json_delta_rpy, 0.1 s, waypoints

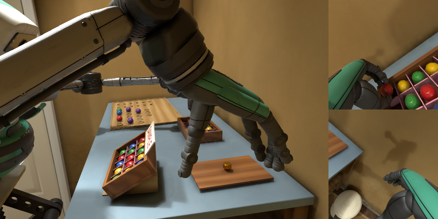R 519 -377 216, 0 0 -100, 100 0 0, 96, tips 15 -12 123, 21 106 124, 4 106 125, -13 107 122, -28 104 102. L 754 303 56, 23 -3 -97, -97 9 -24, 22, tips 15 -27 124, 23 -64 125, 6 -64 126, -10 -42 57, -22 -41 52. Base. Camera 379 -637 377, 21 94 -28, 97 -23 -5

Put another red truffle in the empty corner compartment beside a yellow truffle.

{"right": {"position": {"x": -0.2, "y": 0.3, "z": 0.0}, "index": {"index_x": 0.0, "index_y": -0.1, "index_z": 0.0}, "ring": {"ring_x": 0.0, "ring_y": -0.1, "ring_z": 0.0}}, "left": {"position": {"x": 0.1, "y": -0.1, "z": 0.7}, "rotation": {"roll": 0.0, "pitch": 0.1, "yaw": 0.6}, "grip": 0.09, "thumb": {"thumb_x": -0.5, "thumb_y": -2.0, "thumb_z": 0.0}, "index": {"index_x": 0.0, "index_y": 1.5, "index_z": 0.0}, "middle": {"middle_x": 0.0, "middle_y": 1.5, "middle_z": -0.5}, "ring": {"ring_x": 0.7, "ring_y": 1.0, "ring_z": 1.0}, "little": {"little_x": 0.4, "little_y": 0.0, "little_z": -0.1}}, "base": {"forward": 0.0, "left": -0.1, "turn_left": 0.0}}
